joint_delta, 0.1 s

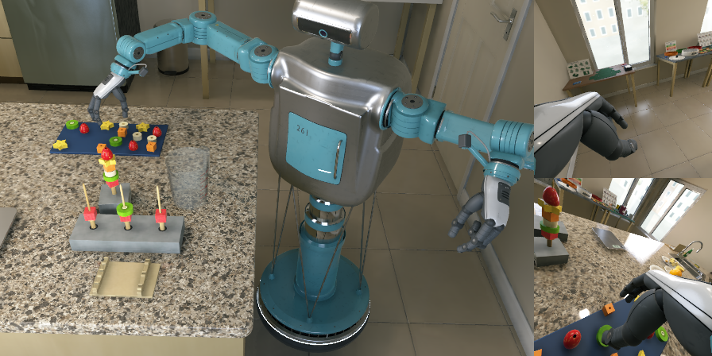R joints 83 105 -74 101 89 -53 24, 408 -584 121, 6 15 -99, 92 -39 0, 66, tips 15 6 124, 21 87 126, 4 87 125. L joints 84 95 -44 104 84 -78 63, 456 509 291, 34 -37 -87, -73 -68 0, 14, tips 15 -27 124, 15 -67 125, 7 -44 74. Torso joints 299. Base. Camera 1266 604 991, -65 -44 -62, -59 81 4

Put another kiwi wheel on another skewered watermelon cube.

R472514437488501590491501t500500500i500500500m500500500 L500500500500500500500501t500500500i500501500m500500500 B500500500
